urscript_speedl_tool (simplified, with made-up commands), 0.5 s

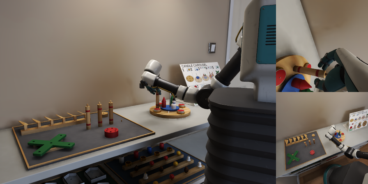R 110 264 1282, 53 75 39, -59 0 81, 30, tips 15 24 124, 23 69 125, 6 69 125, -10 40 66, -21 40 59. Base. Camera 1205, 0 20 98, 100 0 0

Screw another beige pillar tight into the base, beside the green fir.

speedl(in_tool([-0.009, -0.006, -0.096, -0.07, 0.09, -0.21]), a=5)
rq_move(171)
set_thumb([0.000, 0.000, 0.000])
set_index([0.000, 0.003, 0.002])
set_middle([0.000, 0.002, 0.000])
set_ring([0.000, 0.000, 0.000])
set_little([0.001, -0.001, 0.002])
set_base([0.000, 0.000, 0.000])
